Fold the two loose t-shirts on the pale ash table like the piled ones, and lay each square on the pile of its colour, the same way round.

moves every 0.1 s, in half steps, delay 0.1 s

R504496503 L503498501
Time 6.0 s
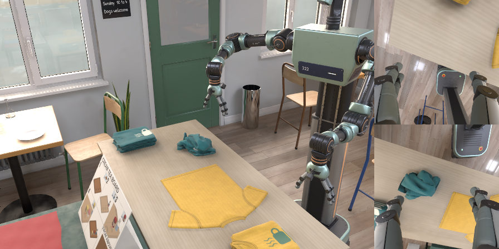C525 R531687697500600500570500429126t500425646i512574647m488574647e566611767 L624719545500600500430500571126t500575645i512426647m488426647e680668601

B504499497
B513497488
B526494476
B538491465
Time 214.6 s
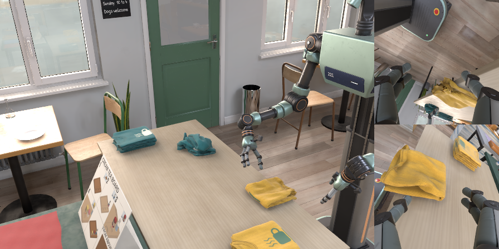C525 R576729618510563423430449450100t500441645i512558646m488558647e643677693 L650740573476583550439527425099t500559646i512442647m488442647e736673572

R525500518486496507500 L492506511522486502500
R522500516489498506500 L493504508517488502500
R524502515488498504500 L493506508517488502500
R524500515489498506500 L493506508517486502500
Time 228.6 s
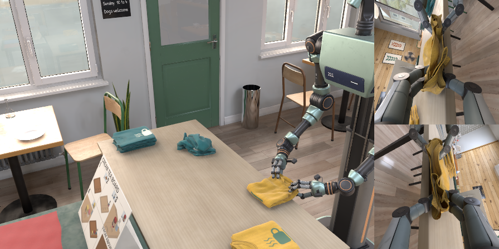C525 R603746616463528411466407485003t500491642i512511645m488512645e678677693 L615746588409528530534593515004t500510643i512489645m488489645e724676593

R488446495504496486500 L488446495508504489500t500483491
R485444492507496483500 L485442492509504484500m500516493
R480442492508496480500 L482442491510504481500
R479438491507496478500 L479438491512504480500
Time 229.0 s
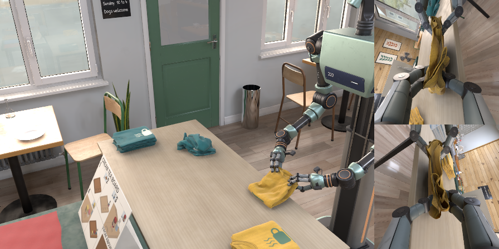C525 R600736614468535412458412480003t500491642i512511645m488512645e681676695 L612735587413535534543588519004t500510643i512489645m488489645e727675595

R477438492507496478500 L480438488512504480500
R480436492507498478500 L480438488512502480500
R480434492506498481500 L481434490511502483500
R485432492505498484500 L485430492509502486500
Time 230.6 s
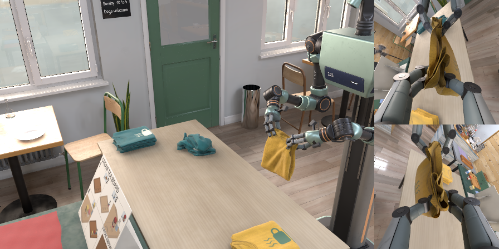C525 R594682612489555417429437468003t500491643i512511645m488511645e670678688 L607682584430555545571563532004t500510643i512489645m488490645e713678592

R508452503503500492500 L509450504503502494500
R506458503503500494500 L506456503503500494500
R508464503502500495500 L506464503503500494500t500481490
R506476503 L505478502m500516493
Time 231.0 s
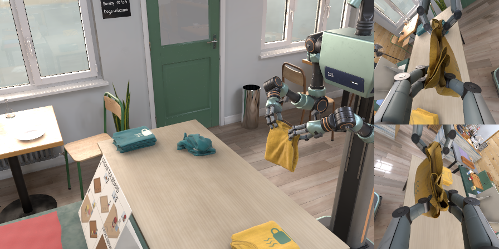C525 R596673613492558419426442466003t500491643i512511645m488511645e665678684 L608673585433558547574558534004t500510643i512489645m488490645e707678590

hold
hold
hold
hold
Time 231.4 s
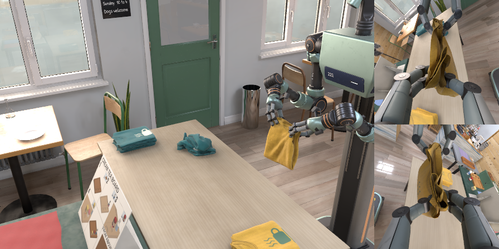C525 R596671613492557419425442467003t500491643i512511645m488511645e664678685 L609671585434558548575557534004t500510643i512489645m488490646e707678590

hold
hold
hold
hold
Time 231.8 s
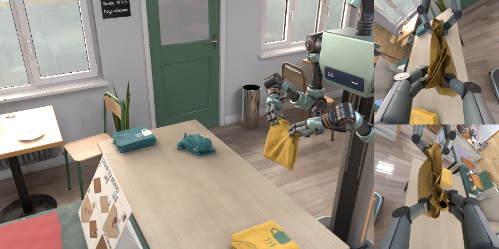C525 R596671613492557419425442467003t500491643i512511645m488511645e664678685 L608671585434558548575557534004t500510643i512489645m488490646e707678590

hold
hold
hold
hold
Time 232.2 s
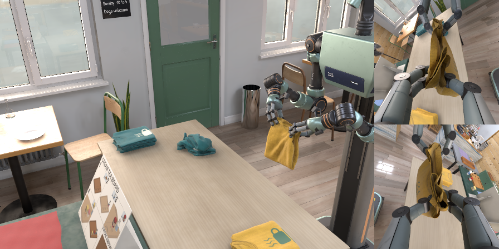C525 R596671613492557419425442467003t500491643i512511645m488511645e664678685 L609671585434558548575557534004t500510643i512489645m488490646e707678590

hold
hold
hold
hold
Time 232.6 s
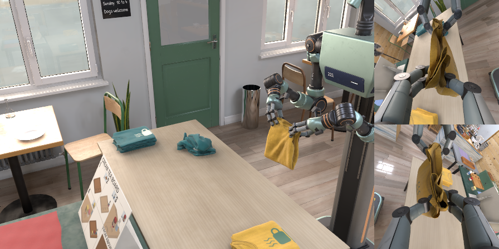C525 R596671613492557419425442466003t500491643i512511645m488511645e664678685 L609671585434558548575557534004t500510643i512489645m488490646e707678590

B501501500
B504507500
L503498501 B510516500
R502498495502500499500 B516526500
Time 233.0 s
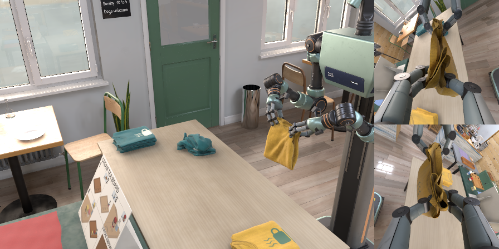C525 R596671612492557418425442467003t500491643i512511645m488511645e664678682 L608671584434558547575557534004t500510643i512489645m488490646e706678587

B523535500
B528544500
B532550500
B534555500
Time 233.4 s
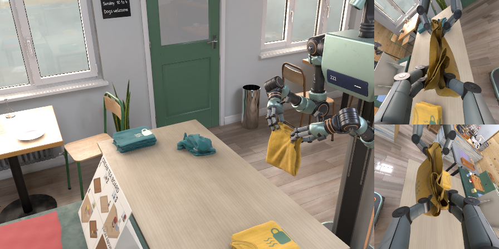C525 R593671593492558419425443466003t500491643i512511645m488511645e661678660 L606671566434558547575557534004t500510643i512489645m488490646e704678566

B536556500
B537558500
B537558500
B536557500
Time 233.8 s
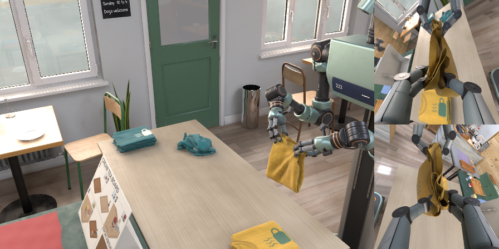C525 R589671565492558419425443466003t500491643i512511645m488511645e656678633 L601671538434558548575557534004t500510643i512489645m488490646e699678538

B533553500
B531549500
R503498505 B526541500
B521533500
